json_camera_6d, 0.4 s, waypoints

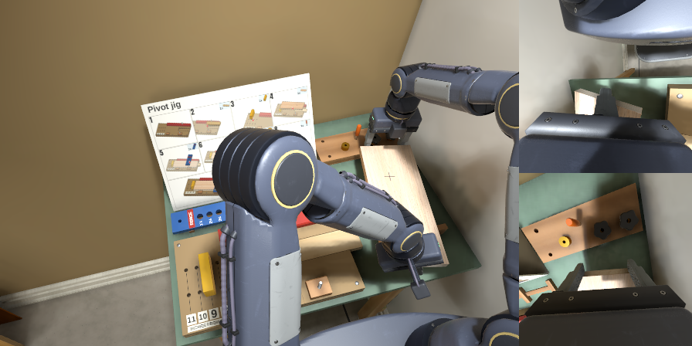R 343 -81 917, 4 54 84, 100 -2 -3, 80. L 339 208 719, 49 53 69, -87 28 40, 0. Base. Camera 1673, -4 -57 -82
{"right": {"position": [0.343, -0.081, 0.917], "rotation": [-0.004, -0.839, 0.544, 0.999, -0.025, -0.030], "gripper": 0.080}, "left": {"position": [0.339, 0.208, 0.719], "rotation": [-0.021, 0.801, -0.599, -0.871, 0.279, 0.404], "gripper": 0.000}, "base": [0.000, 0.000, 0.000]}

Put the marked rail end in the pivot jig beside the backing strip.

{"right": {"position": [0.330, -0.055, 0.888], "rotation": [0.246, -0.798, 0.550, 0.968, 0.178, -0.175], "gripper": 0.080}, "left": {"position": [0.246, 0.202, 0.710], "rotation": [-0.251, 0.796, -0.550, -0.837, 0.107, 0.536], "gripper": 0.000}, "base": [0.000, 0.000, 0.000]}
